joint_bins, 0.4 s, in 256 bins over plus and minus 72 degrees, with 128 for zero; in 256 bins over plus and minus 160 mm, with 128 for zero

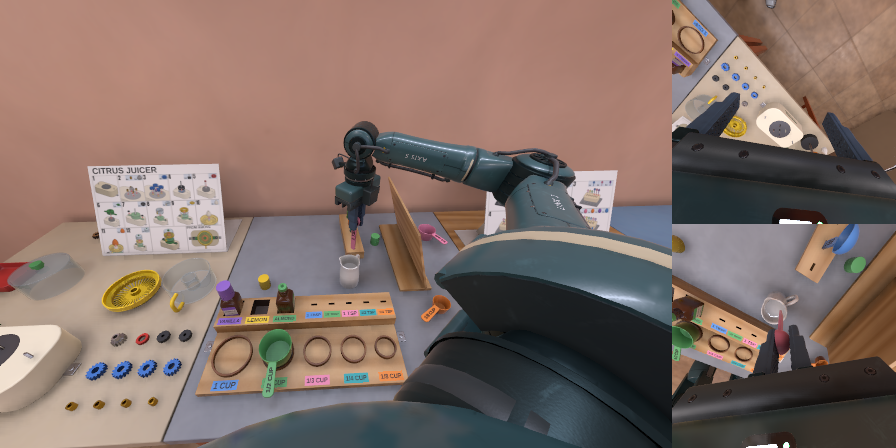R joints 80 75 -74 107 -91 97 24, 415 -385 214, 0 0 -100, 13 -99 0, 15. L joints 126 60 -99 95 -69 111 -142, 420 332 401, -1 0 -100, 0 100 0, 110. Torso joints 483. Base. Head -40 38. Camera 96 -55 564, 61 -50 -61, -64 -77 0

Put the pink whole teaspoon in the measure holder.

121 131 127 158 126 122 99 0 128 128 128 128 128 128 128 255 128 128 128 128 128 128
